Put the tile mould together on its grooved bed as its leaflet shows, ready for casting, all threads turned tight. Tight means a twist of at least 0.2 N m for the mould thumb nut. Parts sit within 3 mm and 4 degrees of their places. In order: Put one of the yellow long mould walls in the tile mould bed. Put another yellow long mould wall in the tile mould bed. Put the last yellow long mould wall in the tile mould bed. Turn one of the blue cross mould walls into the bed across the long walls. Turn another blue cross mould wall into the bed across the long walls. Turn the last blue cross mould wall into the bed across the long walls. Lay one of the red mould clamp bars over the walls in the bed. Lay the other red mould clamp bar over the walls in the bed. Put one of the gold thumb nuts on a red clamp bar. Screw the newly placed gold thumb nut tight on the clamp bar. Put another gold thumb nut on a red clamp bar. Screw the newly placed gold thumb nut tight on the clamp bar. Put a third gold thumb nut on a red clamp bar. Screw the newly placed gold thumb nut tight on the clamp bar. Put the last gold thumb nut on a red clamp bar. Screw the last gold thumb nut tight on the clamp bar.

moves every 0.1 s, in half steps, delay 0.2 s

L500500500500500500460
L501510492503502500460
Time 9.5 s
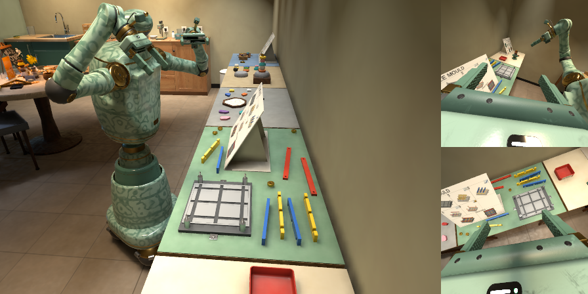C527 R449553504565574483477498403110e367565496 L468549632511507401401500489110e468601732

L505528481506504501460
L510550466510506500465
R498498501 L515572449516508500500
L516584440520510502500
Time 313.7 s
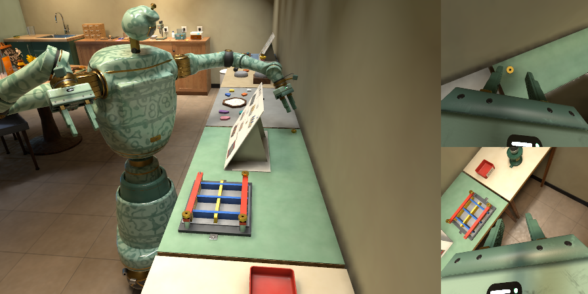C527 R408580438542576451424500434046e321571476 L589633616542584464436500423049e509576678

L496544501500494500500
L498520500
hold
L498500500
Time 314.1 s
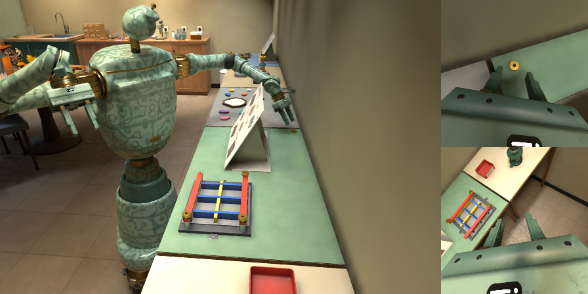C527 R408580438542576451424500434046e321571476 L589648617544584467441500419049e510578676

hold
hold
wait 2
L505510495
L513522490502500500500
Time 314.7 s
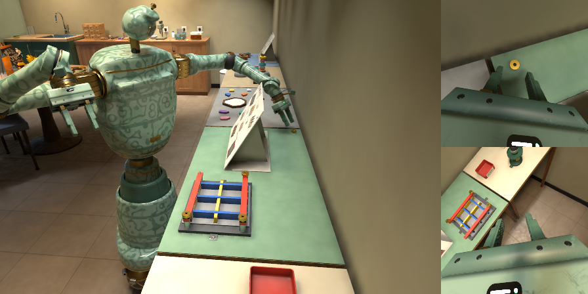C527 R408580438542576451424500434046e321571476 L589649617544584467441500419049e511578676

L516530488
L518530485
L514526488
L509520493
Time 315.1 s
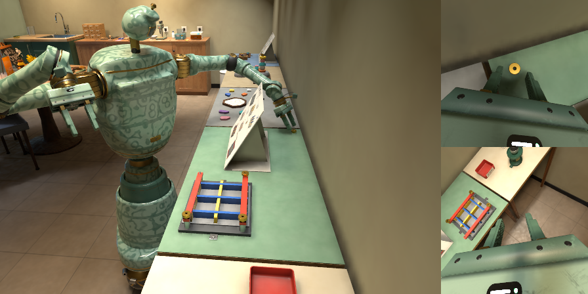C527 R408580438542576451424500434046e321571476 L592655615544584468441500419049e513579673

L506510497
hold
hold
L498498502500500500460
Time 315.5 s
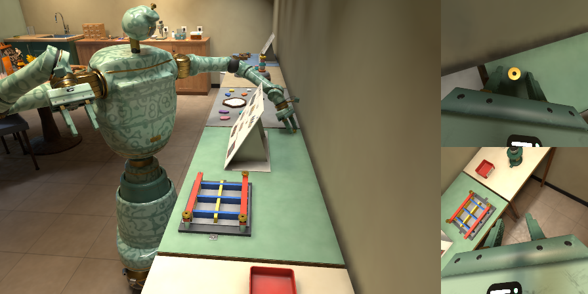C527 R408580438542576451424500434046e321571476 L594658614544584468441500419049e516581668

L500500500500500500460
L500500500500500500460
L500500500500500500475
hold
hold
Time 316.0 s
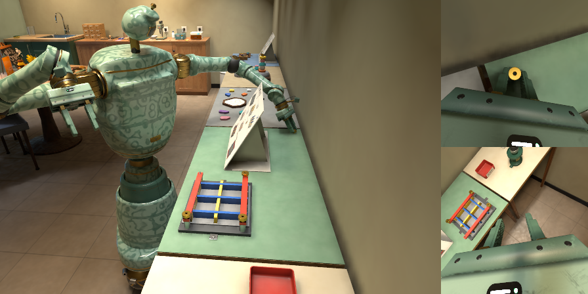C527 R408580438542576451424500434046e321571476 L594658614544584468441500419025e516581668

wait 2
L500480500
L500454500
L498426500500504500500
L498406500500510500500
L498396498500514500500
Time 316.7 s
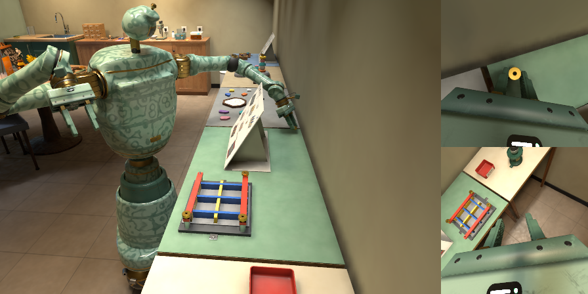C527 R408580438542576451424500434046e321571476 L594652613544584468441501420025e515580670

L498392498500516500500
L496390499500516502500
L493392495500518502500
L488394486500520500500
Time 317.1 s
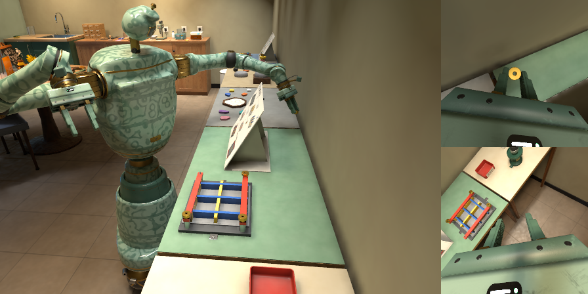C527 R408580438542576451424500434046e321571476 L593629613541584464433501426025e512576674

L481394476498520500500
L467402464500518500500
L455414452500520500500
L443428439500520502500e509478489
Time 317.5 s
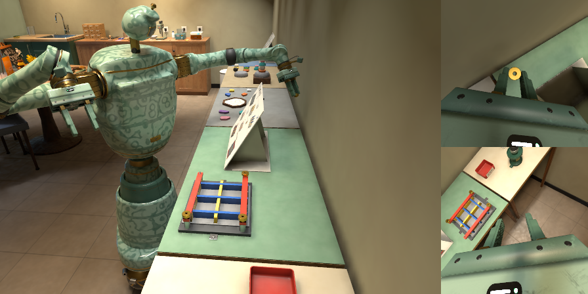C527 R408580438542576451424500434046e321571476 L590606610535584458423500436025e512572674

L434444430500522502500e510480484
L429462423500522500500e512486484
L426476419500522500500e512490482
L424482418498522500500e513490478
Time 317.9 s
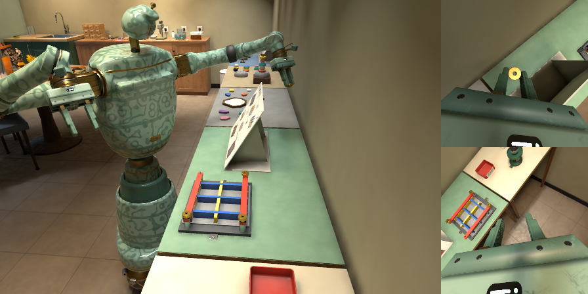C527 R408580438542576451424500434046e321570476 L577592596528584454414501449025e514568672

L424486418498522500500e515490474
L424486418500522502500e518488467
L422486420500522502500e517484461
L422488420498524500500e517486459
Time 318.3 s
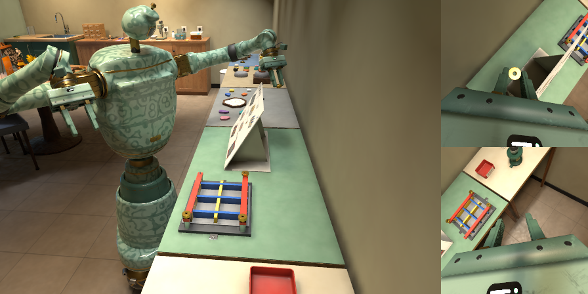C527 R408580438542576451424500434046e321571476 L561588578521584450407501464025e516566667

L423490422498524500500e516486455
L421498422500522500500e519488451
L421504422500522500500e517488447
L421508422498522500500e515490445
